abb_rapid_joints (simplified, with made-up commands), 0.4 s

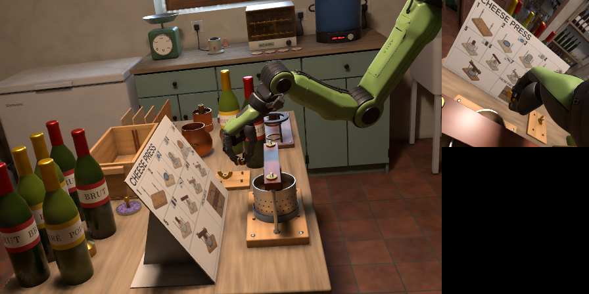R joints 23 17 101 -91 26, 575 -298 939, 0 -1 -100, 88 -47 0, 9, tips 15 35 124, 24 60 126, 6 58 125, -11 43 56. Torso joints 746. Base. Camera 1001 701 1408, -32 -87 -37, -91 39 -12
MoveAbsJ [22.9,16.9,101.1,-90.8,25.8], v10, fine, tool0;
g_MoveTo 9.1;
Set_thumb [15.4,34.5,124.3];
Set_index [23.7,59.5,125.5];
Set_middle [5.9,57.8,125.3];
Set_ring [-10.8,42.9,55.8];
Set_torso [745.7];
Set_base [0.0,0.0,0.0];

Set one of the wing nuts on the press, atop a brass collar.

MoveAbsJ [25.2,6.7,109.6,-97.2,10.9], v300, fine, tool0;
g_MoveTo 0.0;
Set_thumb [16.7,51.0,118.4];
Set_index [21.9,50.1,122.4];
Set_middle [5.5,48.7,121.2];
Set_ring [-10.8,42.9,55.7];
